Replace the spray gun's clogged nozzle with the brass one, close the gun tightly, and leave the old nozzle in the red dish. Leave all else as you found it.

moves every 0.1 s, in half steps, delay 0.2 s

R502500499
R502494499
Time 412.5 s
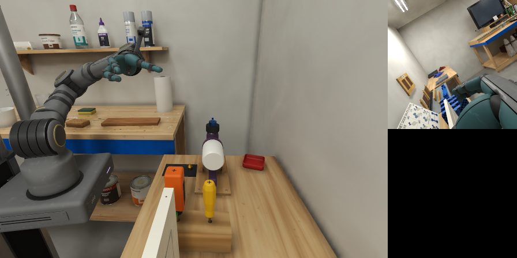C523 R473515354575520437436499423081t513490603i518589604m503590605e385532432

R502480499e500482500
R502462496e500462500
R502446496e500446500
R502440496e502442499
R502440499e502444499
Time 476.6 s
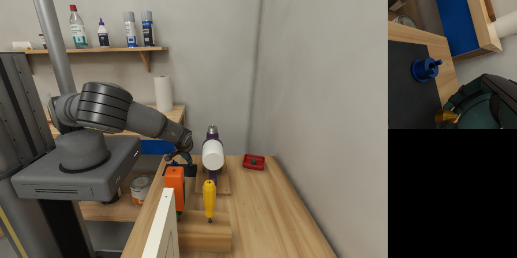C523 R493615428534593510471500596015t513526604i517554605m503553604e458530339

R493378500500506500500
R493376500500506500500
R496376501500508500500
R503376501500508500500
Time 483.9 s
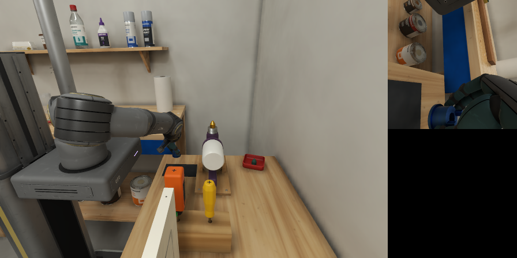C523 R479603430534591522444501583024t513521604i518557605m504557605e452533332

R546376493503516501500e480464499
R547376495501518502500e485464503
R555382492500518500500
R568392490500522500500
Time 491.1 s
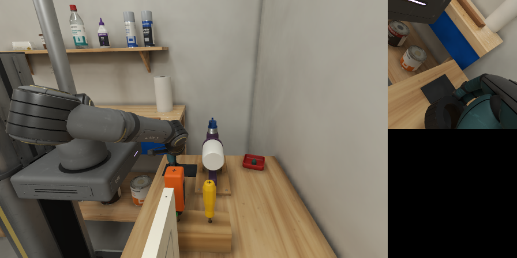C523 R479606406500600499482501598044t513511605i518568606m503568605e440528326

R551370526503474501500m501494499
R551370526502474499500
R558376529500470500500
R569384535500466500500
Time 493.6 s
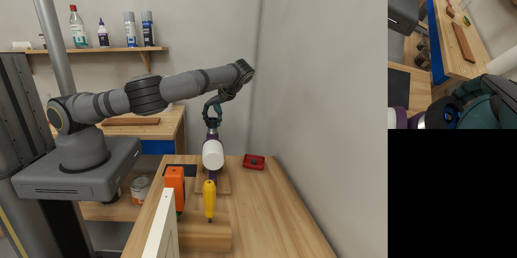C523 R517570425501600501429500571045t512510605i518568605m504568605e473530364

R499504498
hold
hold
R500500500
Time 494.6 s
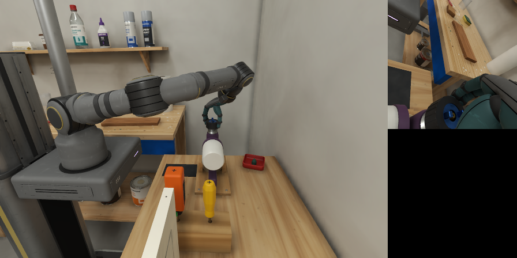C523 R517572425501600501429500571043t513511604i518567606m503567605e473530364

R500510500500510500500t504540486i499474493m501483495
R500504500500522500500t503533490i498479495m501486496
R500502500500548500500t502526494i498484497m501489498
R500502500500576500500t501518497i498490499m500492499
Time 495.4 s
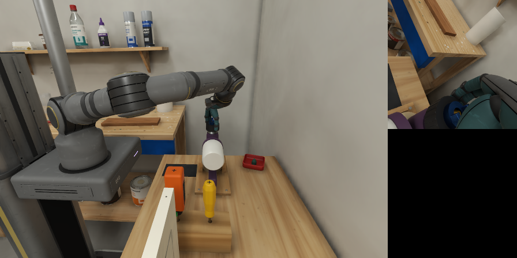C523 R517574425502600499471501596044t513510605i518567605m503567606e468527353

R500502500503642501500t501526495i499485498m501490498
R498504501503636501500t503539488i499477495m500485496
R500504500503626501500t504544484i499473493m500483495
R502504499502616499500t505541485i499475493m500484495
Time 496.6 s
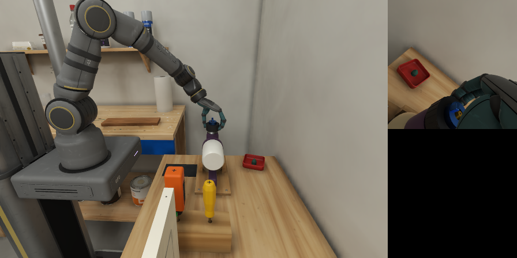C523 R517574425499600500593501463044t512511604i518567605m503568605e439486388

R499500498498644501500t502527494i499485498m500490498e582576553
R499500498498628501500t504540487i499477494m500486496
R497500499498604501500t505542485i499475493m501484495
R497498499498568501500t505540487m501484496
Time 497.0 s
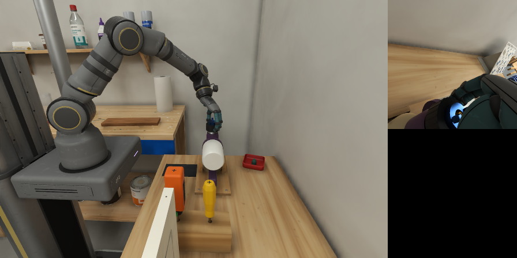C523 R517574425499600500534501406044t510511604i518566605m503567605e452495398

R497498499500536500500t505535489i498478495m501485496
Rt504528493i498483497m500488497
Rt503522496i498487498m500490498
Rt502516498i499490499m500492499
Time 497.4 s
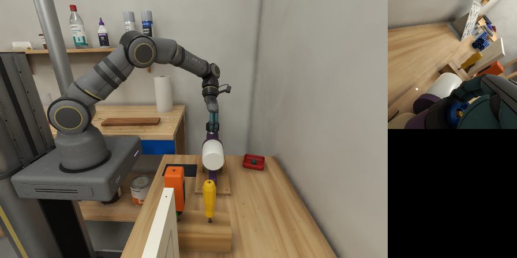C523 R517574425499600500495500400043t510512604i519566605m504568605e460504403

Rt501512499i499493499m500493499
Rt501508499i499495499m500495499
R497500499500498500500t500503500i500498500m500498500
R497500499501494497500t500500499i500500501m500501500
R499500498501482497500t500499500i500501500m500501500
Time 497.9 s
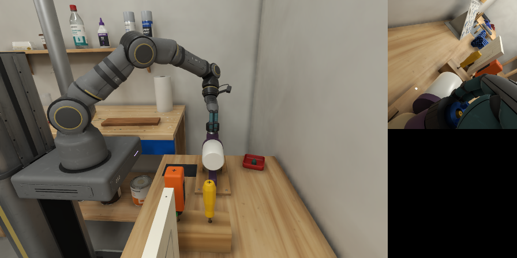C523 R517574425499600500494500400045t510511605i519568605m503568606e460504403

R500500500502464499500t500499500i500501500m500502500
R499498498500436500500t499498500i500502500m500502500
R499498498500408500500t500493500i500506500m500506500
R499498498500384500500t501494500i499507500
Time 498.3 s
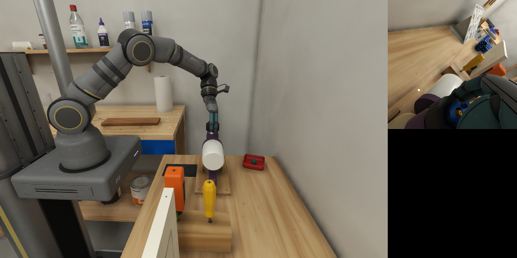C523 R517575425500600500503500400048t511509604i519570606m503570606e458502402

R501498497500370500500t502497500i499503499m500502499
R499498498500362500500i499499499m500499499e427440441
R499498498500360500500t501501500
R497498499500360500500i500499500
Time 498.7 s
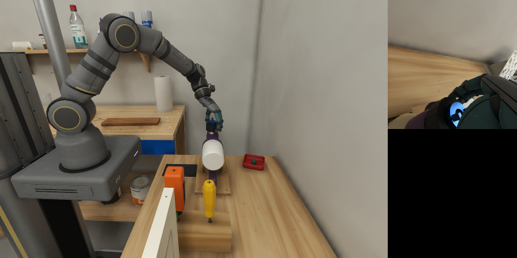C523 R517574425500600500560500420059t511504604i518576606m503575606e449492396

R497500499501362502500
R499500498501370502500
R501500497502382499500
R503502498503384498500e544536372
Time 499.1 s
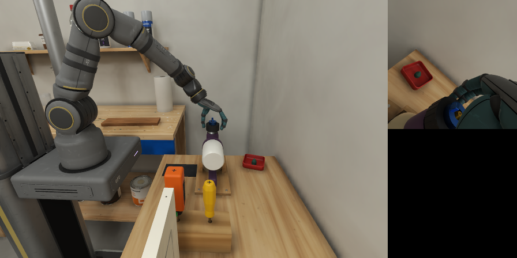C523 R517575425498600499599502490057t512504604i518574605m503574605e438485387

R506498498503380498500
R509488499506372498500
R509482496507366500500
R507484496507362500500
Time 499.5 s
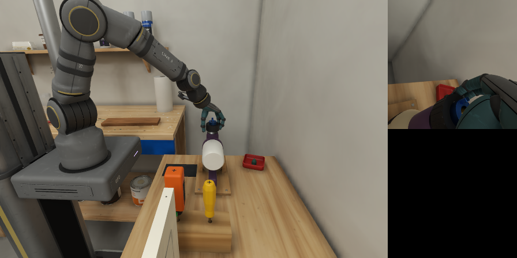C523 R516577426498600497582504557057t512504604i518574605m503574605e443489369

R504492495506360501500
R502498496504358502500
R501502497501358502500
R498502501501368502500
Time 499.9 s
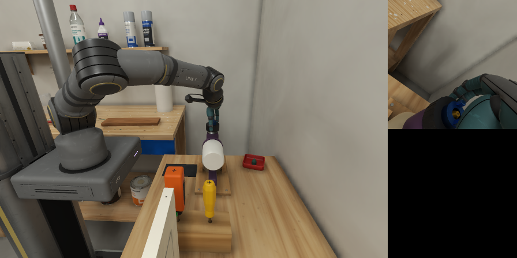C523 R517574425500600498516501599057t512504604i518574605m503574605e458516347

R498502501501392502500
R498500501501426502500
R499498498500460500500
R499498498
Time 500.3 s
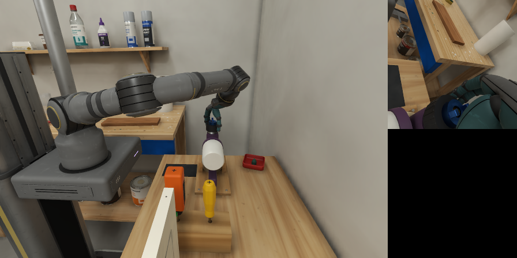C523 R517574425500600500443500582057t512504604i518574605m503574605e471529359

hold
hold
hold
Rt500506500i500494500m500495500
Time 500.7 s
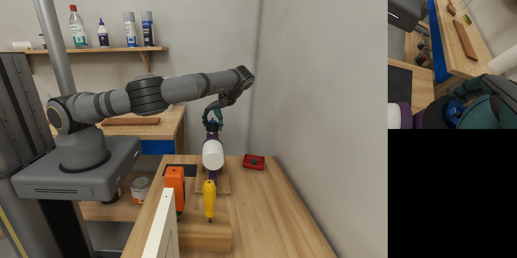C523 R517574425500600500429500571057t512504604i518574605m503574605e473530364

hold
R499500498500502500500i500494500m500495500
R499500498500508500500t500505500i500499500m500495500e498504489
R499500498500530500500t501500500m500498500e490502468
R500500500500558500500t502519498i499488499m500495499
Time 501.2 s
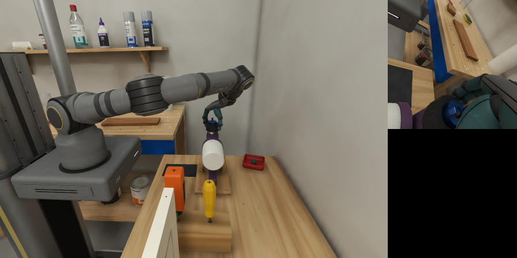C523 R517574425500600500430500571048t512509604i518569605m503569605e473530364

R502498499500594500500t504537490i499475495m500489498
R501498497500624500500t506549480i499467490m501484496
R499498498500640500500
R500498500503646501500i498466489m501483495
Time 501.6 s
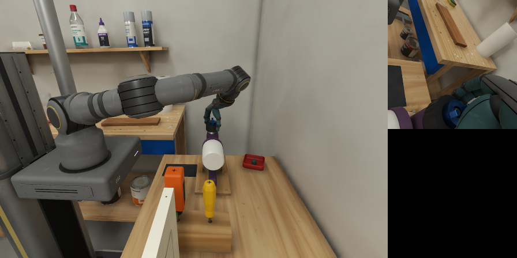C523 R517574425501600499453501588044t513511605i518568605m503567605e470528357

R498498501503644501500t504541484i497471492m500485496e406358510
R498500501503640501500t503535489i497476494m500488497
R498502501502628499500t503528493i498481496m500491498
R500502500502616499500t503519496i499486498m501494499
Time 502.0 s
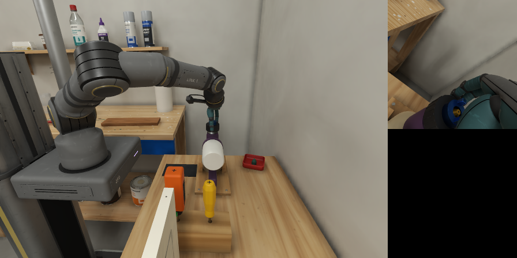C523 R517574425500600498534502594042t512512605i519567605m503566605e455510348

R502502499502606499500t503512498i500492499m501497499
R502498499502604499500t503509499i500493499m501497500
R500496500502604499500
R503494501501608497500t504516498i499487498m501494499e488496571
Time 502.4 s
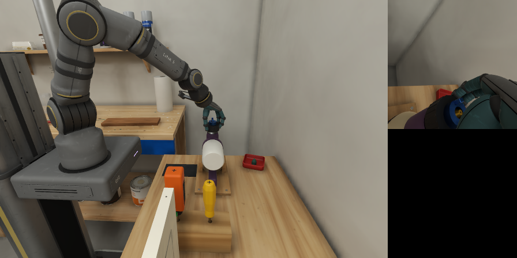C523 R517575425499600499587502550044t511511604i518568605m503567605e441487372

R503496501501622497500t505528494i498479496m501489498
R503496501498636497500t506541486i498470492m501484496
R503496501498646497500t505544483i498469491m500484496
R501496502497648499500t505542484i499471492m500486496
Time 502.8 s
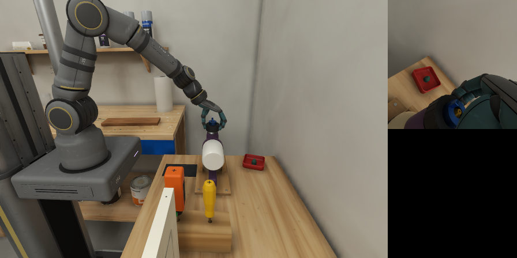C523 R517575425498600501599502488044t512511604i518568605m503567605e437485387

R501498502497650499500t504539487i500475494m501489497
R498498501498646501500t504533491i500480496m502491498
R498498501497624502500t504525495i499485498m501494499
R498498501497594502500t505518497i499489498m501495499
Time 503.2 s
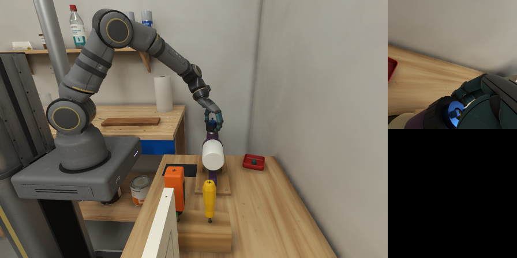C523 R517575425500600502556501417043t512511604i518566605m502565605e448492396

R500498500498556501500t504514498i499491499m501496499
R500498500t504510499i499493499m501497499
Rt503509499i499494499
Rt504514499i499490499m500495499
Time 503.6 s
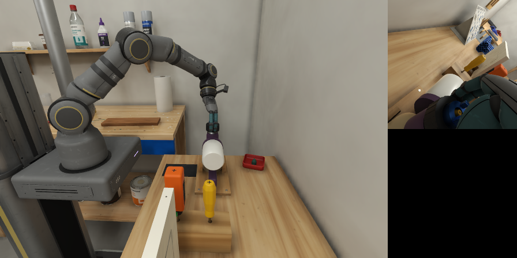C523 R517575425501600500499500400044t511510604i518568605m503567606e457502403

Rt504524495i499484497m500492498
Rt505537489i499475494m501487497
Rt503519497i499487498m501494499
R500498500499498503500t500499500i500501500m500501500
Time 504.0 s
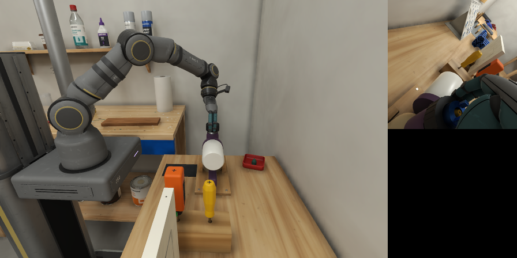C523 R517575425501600500495501400044t512510604i518568605m503567605e458503403

R501498502499490503500t500498500i500502500m500502500e503498493
R501498502499476503500t500498500i500502500m500502500
R500498500500454500500t500498500i500502500m500502500
R500500500500426500500t500497500i500503500m500502500
R499498498500398500500t500496500i500504500m501505500
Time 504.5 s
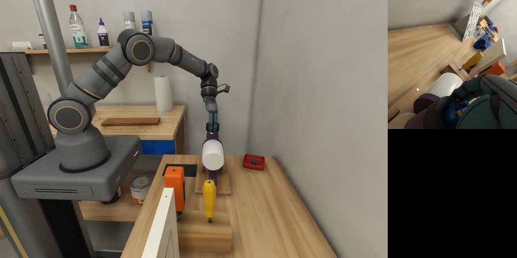C523 R517575425500600500500500400048t512509604i518570605m503569606e458502403

R499498498500378500500t501497500m501504500
R499498498500366500500i500501500
R499500498500362500500t501500500
R497500499500360500500
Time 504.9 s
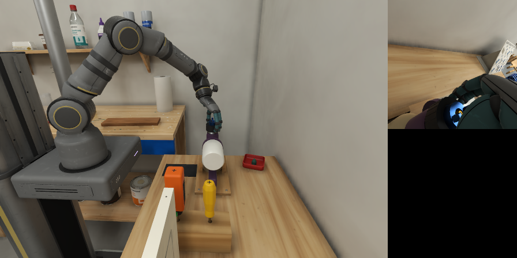C523 R517575425500600500558500419056t512505604i518574605m503574606e447491395

R497500499500360500500
R497500499500364500500
R499500498500376500500e490496435
R503500498502388499500
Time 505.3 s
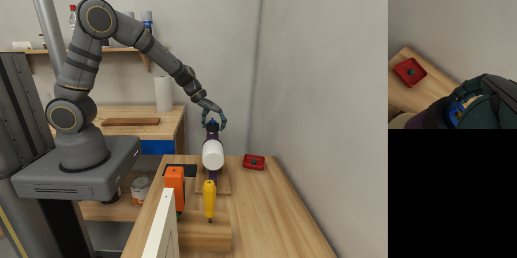C523 R517575425499600500597501478056t513505604i518574605m504574606e438485389

R506500498503388501500
R507496500504382499500
R507488500507374500500
R508484497507366500500
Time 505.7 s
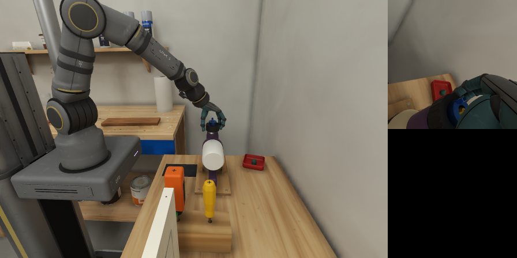C523 R516576425498600497589503546056t513505604i518574605m504574606e440486375

R507486496507362500500
R504494495506360501500
R501500497504358502500
R499502498501358502500
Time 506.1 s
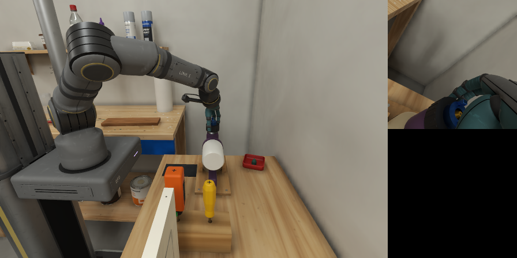C523 R517574425500600498532502595056t513505604i518574605m504574606e455509349

R498502501501374502500e570568590
R498500501501398502500
R498498501501434502500
R499498498500466500500
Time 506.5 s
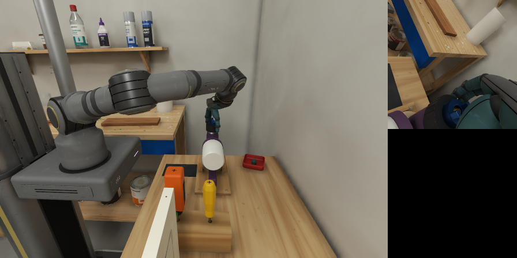C523 R517575425500600500446500584056t513505604i518574605m504574606e471529360

hold
hold
hold
Rt500501500m500499500
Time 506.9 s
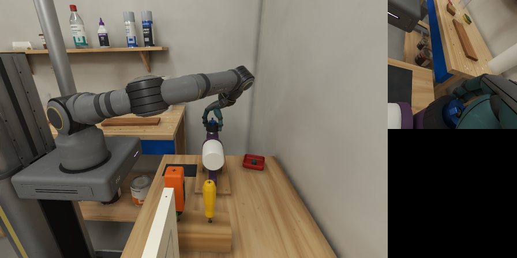C523 R517575425500600500429500571056t513505604i518574605m504574606e473530364

Rt500505500i500495500m500495500
R500500500
R500500500500502500500t500505500i500495500m500495500
R500500500500508500500t500505500i500495500m500495500
R500500500500530500500t500509499i500495499m500497499
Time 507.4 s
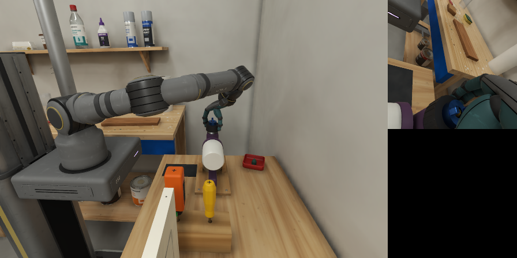C523 R517575425500600500429500571049t513509604i518570605m504570606e473530364

R502500499500558500500t502528494i499483497m500491498
R501498497500594500500t504544484i499471492m500486496
R499498498500624500500t505548480i498468490m500484495e433444408
R500498500500640500500t505547479i498466489m501482495
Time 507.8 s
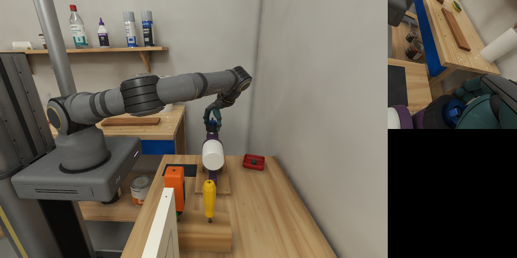C523 R517575425500600499446501584044t513511604i519568605m503567605e472529360

R500498500503646501500t505543483i498469491m501483495
R501498502503644501500t504537488i499474494m501486497
R498500501503640501500t503531492i498479496m500489498
R498502501502628499500t502523495i499485498m501492499
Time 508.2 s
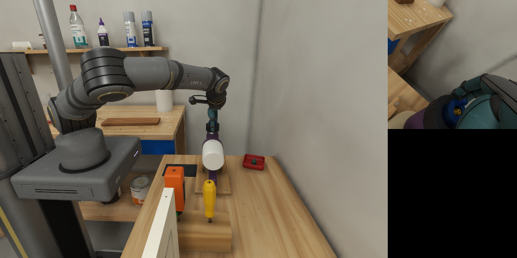C523 R517575425500600498523502597042t512512605i519567605m503566605e459516348

R500502500502614499500t502515498i499490499m501495499
R500500500502602499500t503510499i499493499m501496499e426416658
R502498499502600499500t504507500i499495500m501497500
R500496500502600499500t504510499i499492499m501496499
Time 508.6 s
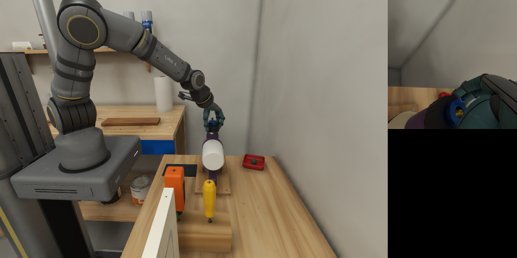C523 R517575425499600499583502556044t511511604i518568605m503567605e444490366

R501496502501604497500t503519497i499486498m501493499
R501496502499616498500t504533491i499477495m500488497e516508552
R503496501498630497500t506546481i499467490m501482495
R503498501498642497500
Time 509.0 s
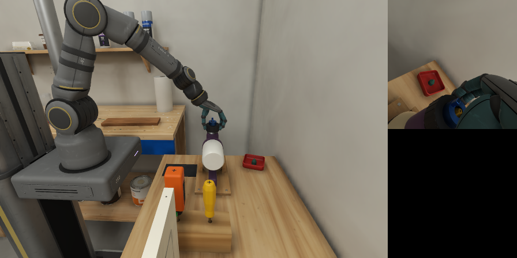C523 R517575425498600501600502500044t512511604i518568605m503567605e436484386

R503498501497648499500t505543484i498471492m501485496
R501498502497650499500t505538487i497476494m500488497
R501498502498648501500t505531492i497481496m500490498
R499498503498628501500t505524495i498487497m501493498
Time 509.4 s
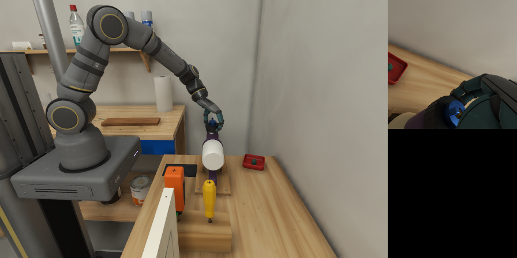C523 R517575425500600502568501427042t511511605i519566605m504566605e444489393

R499498503497600502500t505516498i498491499m501495499
R499498503497564502500t505512498i499493499m501496499
R500498500498532501500t505509499i499494499m501496499
R500498500m501496499
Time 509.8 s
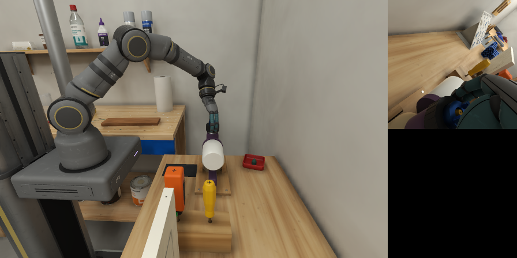C523 R517575425501600501504501400044t511510605i518568605m503567606e456500402

Rt504516498i499489499m501494499
R501498502t504528494i499482497m501490498
Rt505541486i499473493m501485496
Rt503527494i499482497m500491498
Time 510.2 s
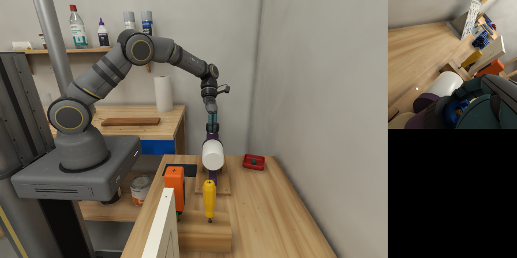C523 R517575425501600500495500400044t513511604i518568605m503567606e458503404

Rt501504500i500497500m500499500
R500498500499492503500t500498500i500501500m500501500
R500498500499480503500t500497500i500502500m501502500
R500498500500458500500t500497500i500502500m501502500e486478486
R500500500500430500500t500497500i500503500m501502500
R500500500500404500500t500496500i500504500m500505500
